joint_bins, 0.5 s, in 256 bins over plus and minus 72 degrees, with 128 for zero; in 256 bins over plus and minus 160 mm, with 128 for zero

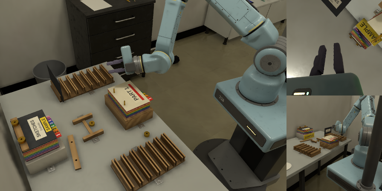R joints 56 53 36 127 17 -78 -65, 593 -240 931, 92 -31 -22, -1 55 -83, 19. Torso joints 518. Base. Camera 806 508 1507, -32 -67 -67, -92 39 5

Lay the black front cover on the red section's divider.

105 132 133 92 201 120 137 67 129 128 128 128
